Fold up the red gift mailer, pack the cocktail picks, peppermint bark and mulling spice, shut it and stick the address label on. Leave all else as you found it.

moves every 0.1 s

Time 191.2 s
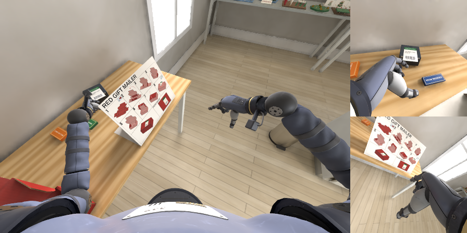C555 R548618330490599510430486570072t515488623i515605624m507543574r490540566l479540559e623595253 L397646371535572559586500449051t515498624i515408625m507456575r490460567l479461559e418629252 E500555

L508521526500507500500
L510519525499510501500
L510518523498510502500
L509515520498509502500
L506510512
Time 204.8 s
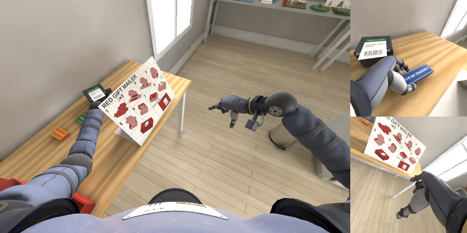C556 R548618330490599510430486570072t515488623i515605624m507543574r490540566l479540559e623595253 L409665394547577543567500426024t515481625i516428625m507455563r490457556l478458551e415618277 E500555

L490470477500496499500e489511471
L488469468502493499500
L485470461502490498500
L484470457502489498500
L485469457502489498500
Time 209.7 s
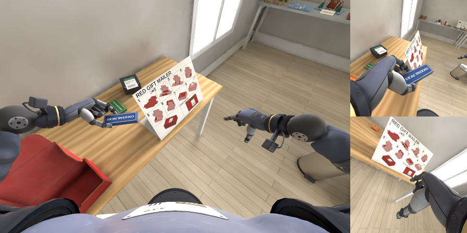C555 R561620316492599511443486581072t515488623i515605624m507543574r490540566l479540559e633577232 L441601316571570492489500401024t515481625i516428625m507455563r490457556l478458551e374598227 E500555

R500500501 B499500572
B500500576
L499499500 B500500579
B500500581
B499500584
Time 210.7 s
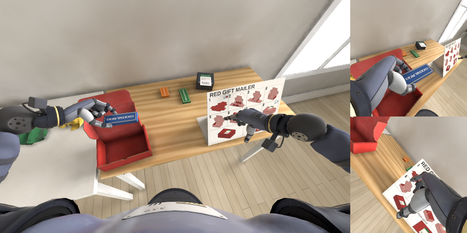C555 R561620316492599511443486581072t515488623i515605624m507543574r490540566l479540559e633577233 L440601316571570493490500401024t515481625i516428625m507455563r490457556l478458551e375598226 E500555

B499500584
B499500582
B499500580
B500500577
B500500573
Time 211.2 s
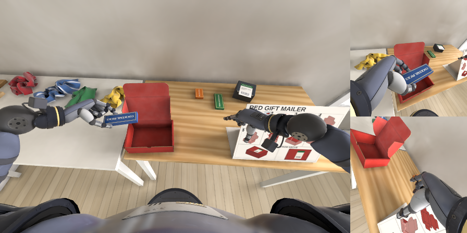C555 R561620316492599511443486581072t515488623i515605624m507543574r490540566l479540559e634577233 L440601316571570493490500401024t515481625i516428625m507455563r490457556l478458551e375598226 E500555

B500500569
R501500500 B499500564
B499500559
B500500553
L501499500 B500500548
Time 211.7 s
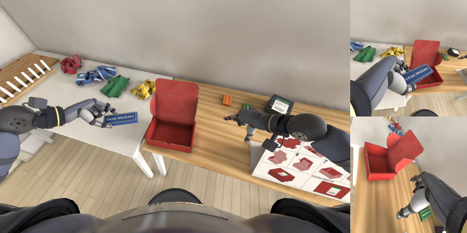C555 R561620316492599511443486581072t515488623i515605624m507543574r490540566l479540559e634577233 L440601316571570493490500401024t515481625i516428625m507455563r490457556l478458551e375598227 E500555

B500500542
L501500501 B500500535
R501500499 B500500528
B500500521
B500500515
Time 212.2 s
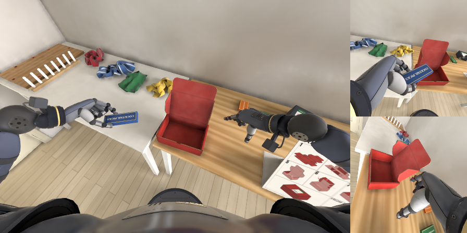C555 R561620316492599512443486581072t515488623i515605624m507543574r490540566l479540559e634576232 L441601316571570493490500401024t515481625i516428625m507455563r490457556l478458551e375598227 E500555

L501500500500501500500 B500500508
hold
hold
hold
hold
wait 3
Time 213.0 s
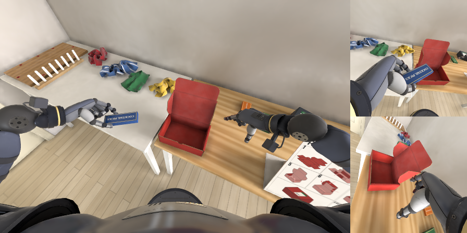C555 R561620316492599511443486581072t515488623i515605624m507543574r490540566l479540559e633576232 L441601316571570492489500401024t515481625i516428625m507455563r490457556l478458551e374598227 E500555

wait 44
Lt501485496
hold
hold
hold
hold
hold
hold
hold
hold
hold
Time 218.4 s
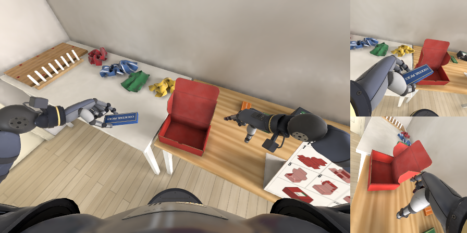C555 R561620316492599511443486581072t515488623i515605624m507543574r490540566l479540559e633576232 L441601316571570492489500401024t515481624i516428625m507455563r490457556l478458551e374598227 E500555

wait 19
Lt503485498i501515497
hold
hold
hold
hold
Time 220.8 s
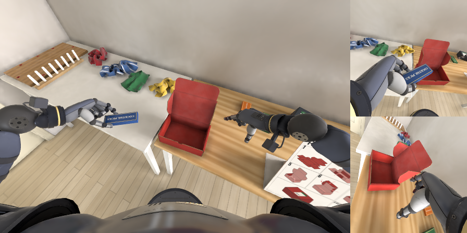C555 R561620316492599511443486581072t515488623i515605624m507543574r490540566l479540559e633576232 L441601316571570492489500401024t516480624i515428625m507455563r490457556l478458551e374598227 E500555

hold
Lt500485497
hold
hold
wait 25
R500503500e500503501 L500503500e500503499
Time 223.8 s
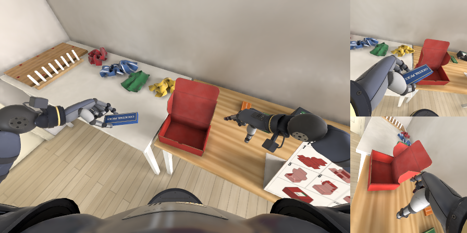C555 R561620316492599511443486581072t515488623i515605624m507543574r490540566l479540559e633576232 L441601316571570492489500401024t515480624i515427625m507455563r490457556l478458551e374598227 E500555

R500510500e500511501 L500510500e500511499
R500518500e500519500 L500518500e500519499
R500524500e500523500 L500524500e501523499
R500526501e499524500 L500526500e501523498
R500524500e499523500 L500524500e501522498
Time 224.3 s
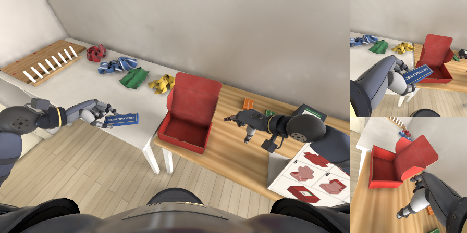C555 R561621316492599511443486581072t515488623i515605624m507543574r490540566l479540559e633577232 L441603316571570492489500401024t515480624i515427625m507455563r490457556l478458551e375599226 E500555

R500518500e500520500 L500518500e500520500
R499510499e501514501 L500510500e498515502
hold
R500500500
hold
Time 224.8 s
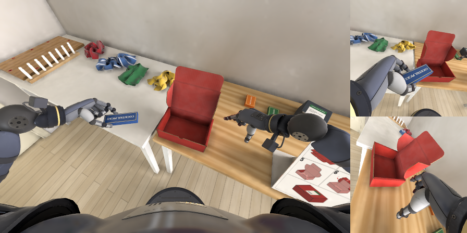C556 R561620316492599511443486581072t515488623i515605624m507543574r490540566l479540559e633577232 L441601316571570492489500401024t515480624i515427625m507455563r490457556l478458551e374598227 E500555

hold
hold
hold
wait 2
R510507505500507500500t500506501i500496501 L509503502500502501500
R519515510500513501500i500495501 L520506504501505503500
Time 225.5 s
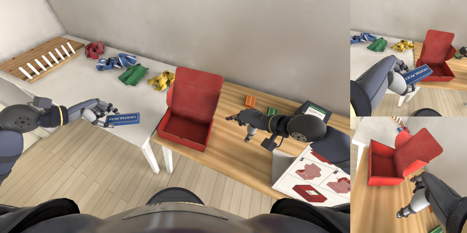C555 R564622317493599512449486585066t516491624i515601625m507543574r490540566l479540559e633578232 L443603317570570490487500401024t515480624i515427625m507455563r490457556l478458551e374598228 E500555

R524520512500517502500t500505501i500499500 L530508507502507504500
R526520513501519501500t500507502i500498501m500500499r500500499 L537509509502508505500
R526520513501519501500t499500500i500502499m499500500r499500500 L540510510501509505500
R526520513500519501500r499500500 L540511510502509505500t500486497i502516496
R525519513500519501500r500500501 L540511510502509505500
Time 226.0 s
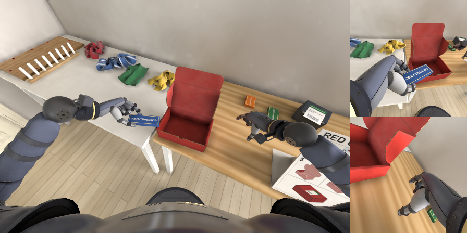C555 R577632324494599515480485597062t515494624i515599626m506543574r490540566l479540559e627591225 L463608321561577482471501404024t514480624i515428625m507455563r490457556l478458551e377600247 E500555

R524518513501519500500t500499500 L540511509502509505500
R521515511501519500500 L540511509502509505500
R518512510500519501500m501500500 L539511508502509505500
R514508508499519501500 L538511507502509505500
R512506507499519500500 L536511506503508506500
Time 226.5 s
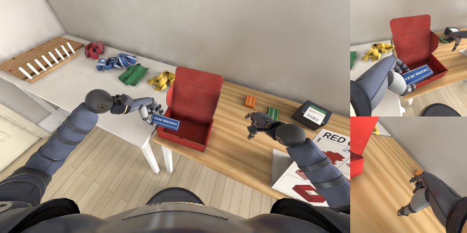C555 R587639330498599515515485598063t515494624i515599625m506544574r490540567l479540559e617605224 L483615325550583475455500410024t513481624i515428625m507455563r490457556l478458551e391609266 E500555

R509504506500519500500 L535512505504507506500t503485497i502515497
R508503505500519500500 L534512504504506506500
R508501505499519501500 L533512503503506506500
R508501506499519501500 L532512503504506506500
R507501506499519500500 L528511502504505505500
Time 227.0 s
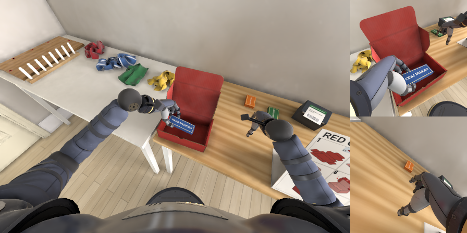C555 R592640333502599514548487587063t515494624i515599625m507544574r490540567l479540559e607616229 L500621327537590476445500417024t514481624i515428625m507455563r490457556l478458551e406612278 E500555

R507501505499519500500 L523509501503504504500
R507501505499518501500 L513505500
R507502505499518501500
R507501505499519500500
R507501505499519500500e486508521 L499499500500500500500
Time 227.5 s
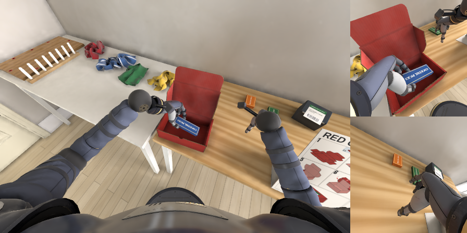C555 R596641335505599511575489565063t515494624i515599625m507544574r490540567l479540559e597622239 L505623327534591477443500418024t514481624i515428625m507455563r490457556l478458551e411613281 E500555

R507501505499518501500e488506521
R507501505499517501500e488505519
R504501503499511500500
L500500500
hold
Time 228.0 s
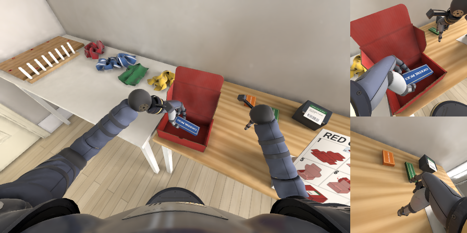C555 R598641337507599509586490549063t515494624i515599625m507544574r490540567l479540559e592624246 L505623327534591477443500418024t514481624i515428625m507455563r490457556l478458551e412613281 E500555

hold
R511500505500507501500 L501511502501500501500
R521500510501514502500 L503524505502501502500
R526501513501518502500 L504533508502501503500
R527501513501518502500 L504536508502501503500
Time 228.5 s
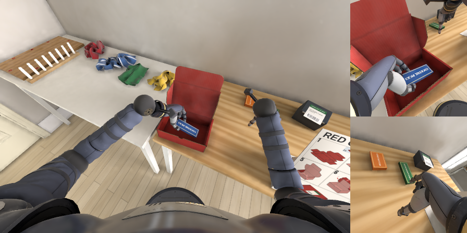C555 R607642341506599509595492531063t515494624i515599625m507544574r490540567l479540559e590624252 L506634330530593478442500419024t514481624i515428625m507455563r490457556l478458551e413615279 E500555

R528500513501519502500 L504534507502501503500
R528500513500519502500 L504530506502500503500
R527500513500519502500 L503524505
R527500513501519501500 L502521504501500501500
R527500513501518501500 L502519504
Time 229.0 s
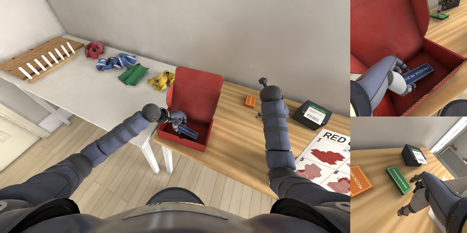C555 R621642348505600508600495497063t515494624i515599625m507544574r490540567l479540559e588621266 L508648333527594480441500419024t515481624i515428625m507455563r490457556l478458551e415618277 E500555

R527500513501518502500 L502518504
R527500513501519502500 L502515502501500500500
R527501513501519502500 L501511501
R526500513501518501500 L500506500
R523500511501516501500 L500502500
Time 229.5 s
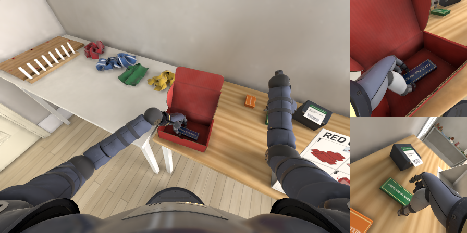C555 R635642355504600508593499464063t515494624i515599625m507544574r490540567l479540559e587611282 L508654334527594481441501419024t515480624i515428625m507455563r490457556l478458551e417619276 E500555

R515500506501510501500
hold
R500499500
hold
hold
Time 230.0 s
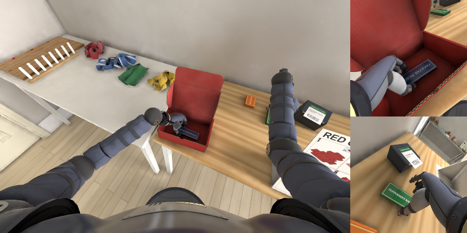C555 R638642356503600508591500458063t515494624i515599625m507544574r490540567l479540559e588607286 L508654334527594481441501419024t515480624i515428625m507455563r490457556l478458551e417619276 E500555

hold
R499510500503501498500t500505500i499494500 Lt501493499i501508499
R498520499507503496500e498511490 Lt500499500i500500501
R498523499506503497500t500504500i500495500 Lt500501500i500499500
R500519500504502498500t500504500i500495500 L499498500t500503500i500498500
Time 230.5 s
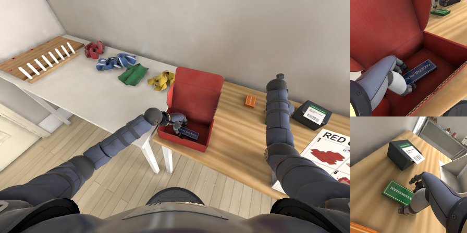C555 R637650356507599515590500456054t515499624i515593625m507544574r490540567l479540559e587611283 L508654334527594481441501419026t515482624i515426626m507455563r490457556l478458551e417619276 E500555

R500517500t500505500i500495500 L499487498t500504500i500497499
R500515500i500495500 L498473495t500508500i500491500m500501503r500501502l500501501
R499509499t500504500i500495500 L497465493t500511500i500487500m500501507r500503503l500502505
Rt500504500i500495500 L495462492m500502507r500502506l500501504
R500500500t500504500i500495500 L488460491500503501500m500500506r500501504l501502504
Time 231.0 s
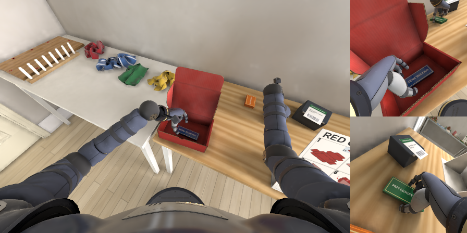C555 R637655356508598516589500455043t515506624i515584625m507544574r490540567l479540559e586612283 L506638331527594481441501419044t515494624i515413626m507457570r490460561l478460555e414617278 E500555

Rt500504500i500495500 L478459490500506501500m500500504l501501504
Rt500504500i500495500 L468462493501509501500m500500503r500500502l501501504
Rt500504500i500495500 L460466497502511501500r500500502
Rt500504500i500501500 L453474505504512500500m500500501r500500502
Rt500499500i500502500 L450482513505512500500r500500502
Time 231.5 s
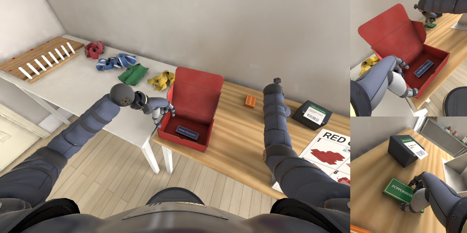C555 R637655356508598516589500455037t515510624i515580625m507544574r490540567l479540559e586612283 L486621330522596482428504431045t515495624i515412626m507457574r490460564l479461559e399607280 E500555

Rt501503500i501495500r500500499 L449487518506511499500r500500502
Rt500507500i501489499m500500497r500500497l500500498 L449488519507511499500
Rt500511499i501487498 L449489519507511499500
Rt500511499m500500497r500500497l501500497 L450489519506510499500
Rt501513499i501489499m500500497r500500497 L456491516505509499500
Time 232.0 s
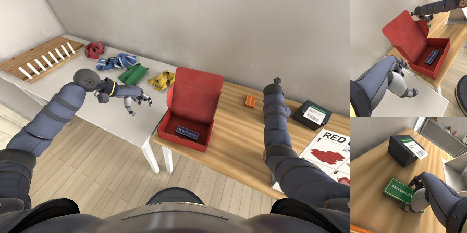C555 R638655356508598516589500455034t515511624i515577625m507544571r490540563l479540557e586612283 L460615340521597489416512447045t515495624i515412626m507457574r490460566l479461559e385596274 E500555

Rm500500497r500500497l501501498 L466493512505507500500
Rm500500497r500500497l500500498 L481496507503504500500
Ri501488498m500500497r500500497l500500498
hold
Rm500500497r500501497l500501498
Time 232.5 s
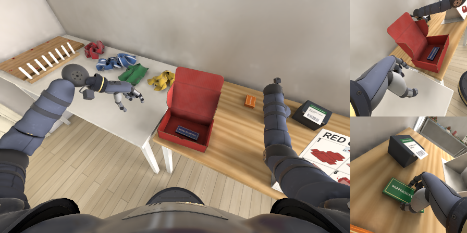C555 R637655356508598516589500455034t515511624i515577625m507544566r490540559l479540554e586612283 L453613343521597492414515452045t515495624i515412626m507457574r490460566l479461559e382594273 E500555

hold
hold
R499488499m500501498r500501499l500501498
R498477497500499500500 L500500500
R490473490501494500500
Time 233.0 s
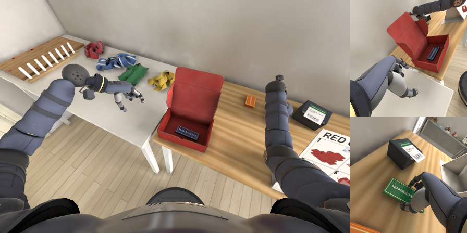C556 R637649355508598516590500456035t515511625i515577625m507545563r490541557l478542551e586612282 L453614343521597491414514452045t515495624i515412626m507457574r490460566l479461559e382594273 E500555

R480478482502489500500r499501499
R472485475503485500500
R468492472503483500500
R466497471504482500500e499522451
R466497471504481500500e500517451
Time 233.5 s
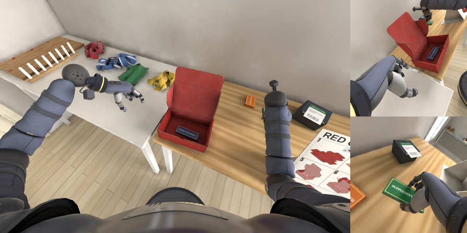C555 R621643342503597523599501484035t515511625i515577625m507545563r490542556l478542551e586623262 L453614343521597491414514452045t515495624i515412626m507457574r490460566l479461559e382594273 E500555

R468496473503481501500e501513455
R471496476502481502500e501508460
R475497479502482502500e503504464
R479497482501482503500
R481496484500481503500
